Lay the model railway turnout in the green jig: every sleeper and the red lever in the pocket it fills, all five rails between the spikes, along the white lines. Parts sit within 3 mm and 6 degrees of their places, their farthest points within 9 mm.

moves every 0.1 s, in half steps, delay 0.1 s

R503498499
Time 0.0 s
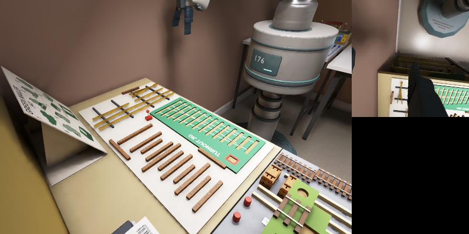C537 R513556485500600500556500417090e575418482

R506500487
R512506470
R521514446500498500500
R528520425500496500500
R533524410500496500500
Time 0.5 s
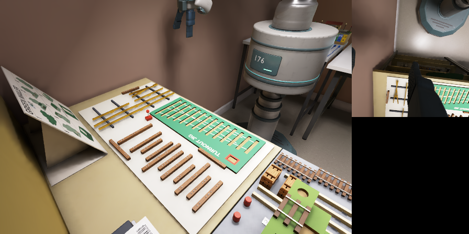C537 R516558477500600500557500418090e575418479

R535526402499496502500
R536528398497494501500
R537530396498494499500
R537530396498496499500
R537530396498496499500
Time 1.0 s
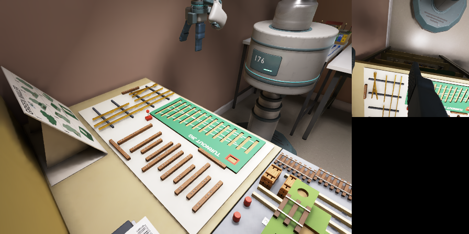C537 R524566452500600501560501420090e573420466

R537530396498494499500
R537530396
R537530396497496501500
R535530396497494501500
R537530396
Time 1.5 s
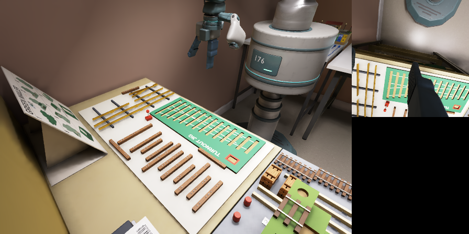C537 R534574425500600501563501423090e573425449

R537532396498496499500
R534532398498496499500
R534534398498494499500
R533532403
R532530412498496499500
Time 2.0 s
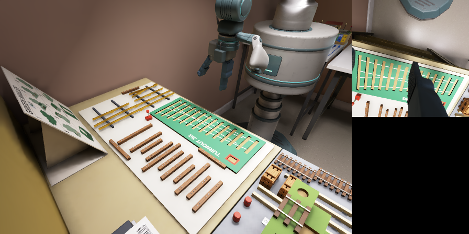C537 R543583399500600501567501426090e575433431

R525524428
R519520447496496501500
R510512469
hold
R500498500
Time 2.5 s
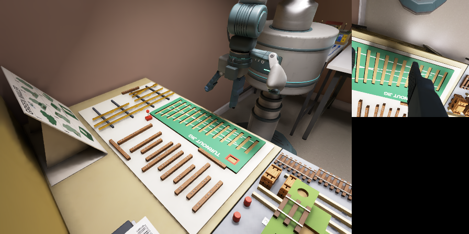C537 R548589384500600500569500427090e577440420

hold
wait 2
R501496503
R501494503
hold
hold
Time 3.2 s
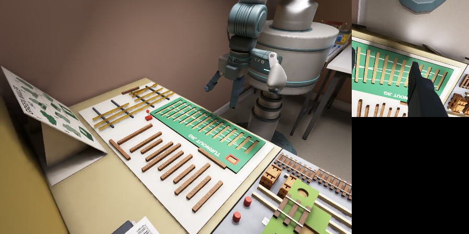C537 R548589384500600500569500427090e577440420

hold
B501500500
B507497500
B518492500
B532486500
B543481499
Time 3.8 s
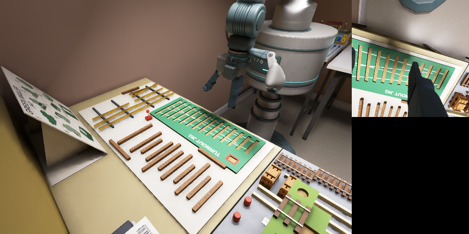C537 R545588383499600500569500427090e574440419

B551478499
B557475499
B560474500
B559474500
B555476499
